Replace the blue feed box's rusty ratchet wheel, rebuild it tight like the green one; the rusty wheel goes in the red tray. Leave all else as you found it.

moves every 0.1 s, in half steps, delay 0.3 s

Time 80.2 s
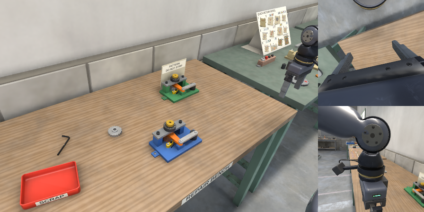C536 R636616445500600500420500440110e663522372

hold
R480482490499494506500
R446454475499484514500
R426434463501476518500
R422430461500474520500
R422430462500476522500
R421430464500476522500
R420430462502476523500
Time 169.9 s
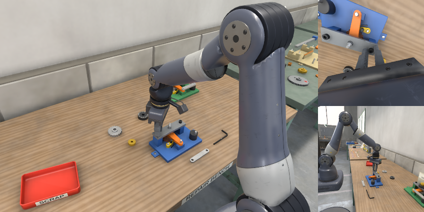C536 R505640403500600500463500407019e542528348

R500498498500610500500
R502500500502610500500
R502500500502612500500
R502498498500612500500
R500498498500612500500
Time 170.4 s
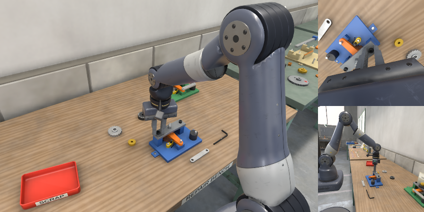C536 R505640403500600500401500484019e542528349

R500500500500612500500
R502500500500612500500
R502498500500610500500
R502498498500610500500
R500500498500610500500
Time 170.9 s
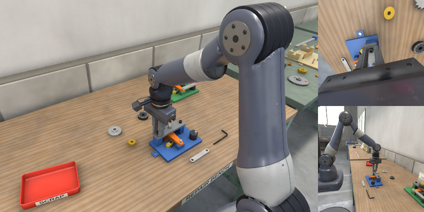C536 R504640403500600500437500578019e542528349

R500500498502612500500
R502498500502610500500
R502498500500596500481
R502500500500518500500
R500500500500434500500
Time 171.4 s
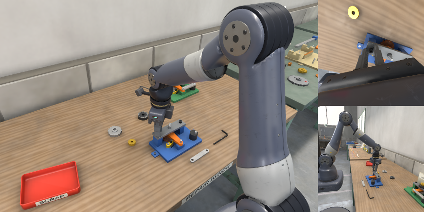C536 R505640403500600500535500594019e542528349

R502500500500396500500
R502500500500388500500
R502500500500388500500
R502500500500388500500
R502500500500390500500
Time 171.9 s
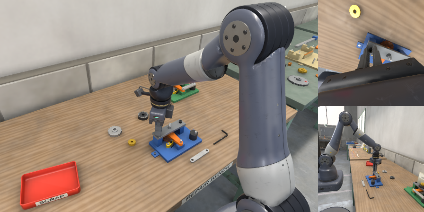C536 R505640403500600500511500599011e542528349

R502500500500390500500
R502500498500388500500
R502500498500388500500
R502500498500390500500
R502500498498390500500
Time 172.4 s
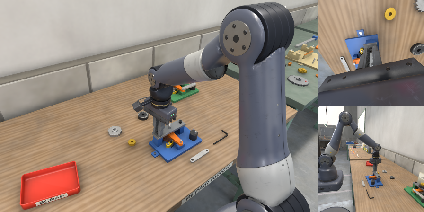C536 R505640403500600500419500559011e542528348

R502500498498388500500
R502500498500388500500
R502500498500390500500
R502500498500390500500
R502500498500388500500
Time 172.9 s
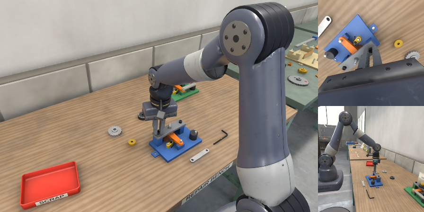C536 R504640403500600500405500469011e542528348

R502500498500388500500
R504500499500388500500
R504500499500390500500
R504500499500388498500
R504500499500388498500
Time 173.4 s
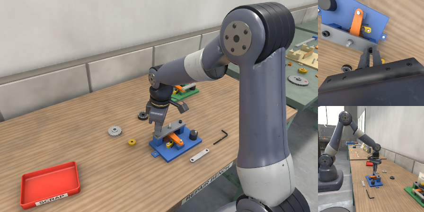C536 R504640403500600500479500402011e542528348

R504500501500388500500
R504500501500390500500
R504500501500390498500
R504500501500388498500
R502500500500388500500
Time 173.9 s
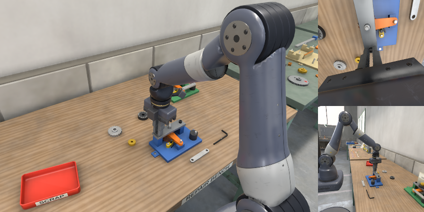C536 R504640403499600500580500440011e542528348

R502500500500396500500
R502500500500436500500
R502500500500478500500
hold
hold
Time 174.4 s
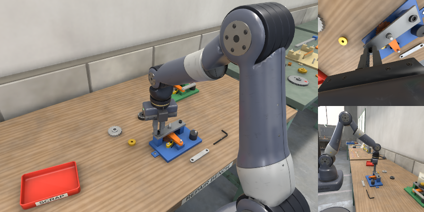C536 R504640403500600500596500528011e542528348

R502500500500546500510
R502500500500592500507
R502500500500610500500
R502498500500612500500
R502498500500612500500
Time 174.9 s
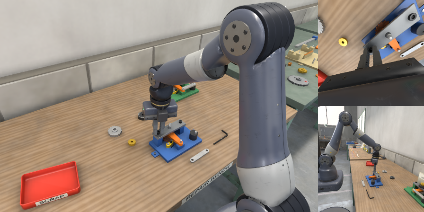C536 R505640403500600499599500515017e542528348

R500500500500610500500
R500500498500610498500
R500498498500612498500
R502498500502610500500
R502500500502612500500
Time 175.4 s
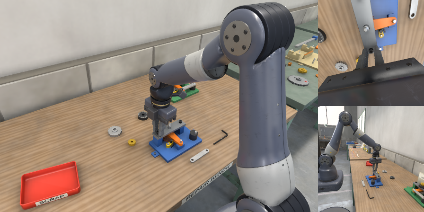C536 R505640403500600500562500422018e542528349

R502500498500612500500
R500498498500612500500
R500498500500612500500
R500498500500610500500
R502500500500612500500
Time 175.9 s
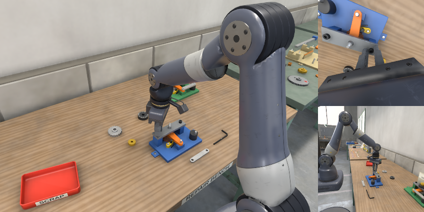C536 R505640403500600500464500407018e542528348

R502500498500612500500
R502500498500612500500
R502500500502612500500
R502498500502610500500
R500498498500610500500
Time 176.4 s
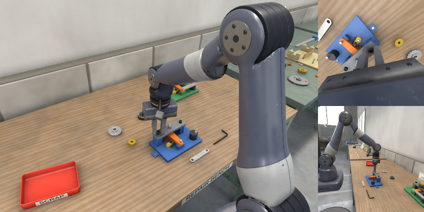C536 R505640403501600500401501485018e542528348

R500498498500610500500
R500500500500610500500
R502500500500612500500
R502500500502612500500
R502498498502610500500
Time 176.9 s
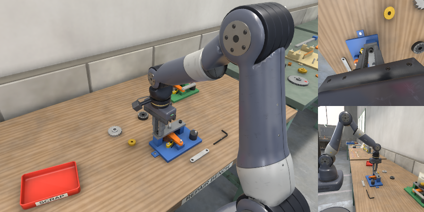C536 R505640403501600500437501578018e542528348

R500498498500610500500
R502500500500612500500
R502500500500596500482
R502498498500518500500
R502498500500436500500
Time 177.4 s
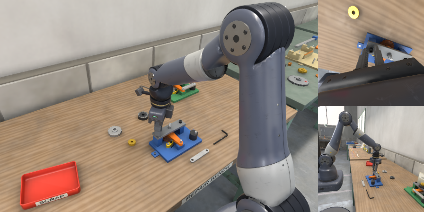C536 R505640403500600500536500593018e542528348

R502498500500396500500
R502498500500390500500
R500498500500390502500
R500498500500388502500
R502498500500388500500
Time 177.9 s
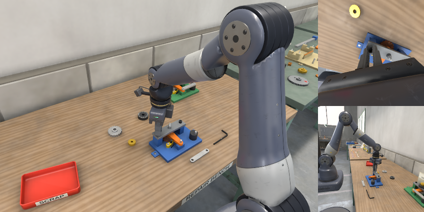C536 R505640403501600500510500599012e542528349

R502498498500390500500
R502498498500388500500
R502498498500388500500
R502498498500388500500
R502498498500390500500
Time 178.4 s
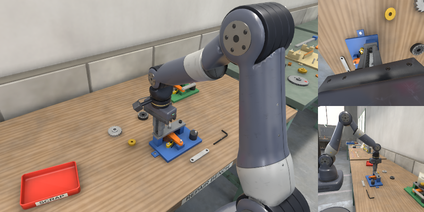C536 R505640403500600500426500567012e542528348

R502498498498390500500
R502498498498388500500
R502498498500390500500
R502498498500388500500
R502498498500390500500
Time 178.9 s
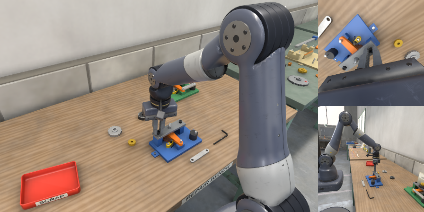C536 R504640403500600500405500470012e542528348

R502498498500388500500
R504498499500390500500
R504498499500388500500
R504498499500388500500
R504498501500390500500
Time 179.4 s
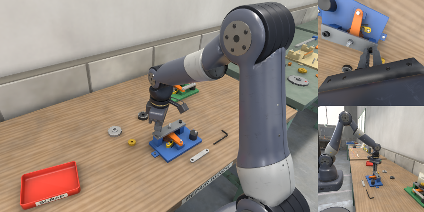C536 R504640403500600500478500402012e542528348

R504498501500390498500
R504498501500388498500
R504498501500388500500
R502498500500390500500
R502498500500390500500
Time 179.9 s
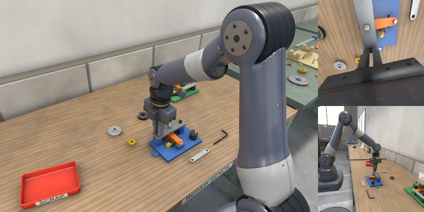C536 R504640403500600500580500440012e542528348

R502498500500396500500
R502498500500436500500
R502498500500478500500
hold
hold
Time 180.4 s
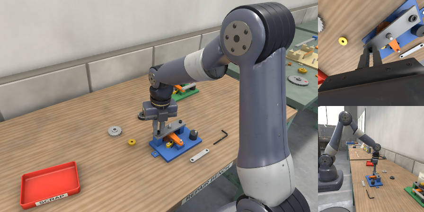C536 R504640403500600500594500533012e542528348

R502498500500544500510
R502498500500586498507
R502498500500602498500
R500500498500604500500
R502500498500604500500
